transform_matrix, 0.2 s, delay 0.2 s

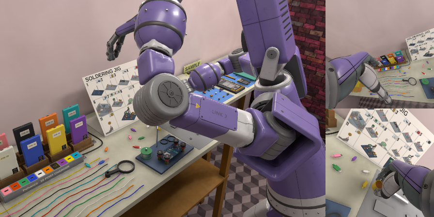R 508 -332 57, 0 -1 -100, 90 -44 0, 22, tips 15 28 124, 24 65 126, 6 64 125, -10 42 57. L 464 111 541, 0 0 -100, -100 0 0, 96, tips 15 12 123, 21 -106 124, 4 -106 125, -13 -107 122. Base. Camera 111 870 877, 27 -81 -52, -94 -34 3
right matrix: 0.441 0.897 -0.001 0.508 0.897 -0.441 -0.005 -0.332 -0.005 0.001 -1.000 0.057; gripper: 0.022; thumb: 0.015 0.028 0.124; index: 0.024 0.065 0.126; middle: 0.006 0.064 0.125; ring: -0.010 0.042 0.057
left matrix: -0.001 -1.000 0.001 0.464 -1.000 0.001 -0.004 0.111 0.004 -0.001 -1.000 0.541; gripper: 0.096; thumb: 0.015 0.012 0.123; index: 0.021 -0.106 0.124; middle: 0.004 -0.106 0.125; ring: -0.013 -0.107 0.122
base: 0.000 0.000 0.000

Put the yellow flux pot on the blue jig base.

right matrix: 0.142 0.990 0.000 0.489 0.990 -0.142 -0.005 -0.273 -0.005 0.001 -1.000 0.058; gripper: 0.007; thumb: 0.017 0.049 0.118; index: 0.022 0.053 0.123; middle: 0.006 0.056 0.122
left matrix: -0.001 -1.000 0.001 0.465 -1.000 0.001 -0.003 0.111 0.003 -0.001 -1.000 0.541
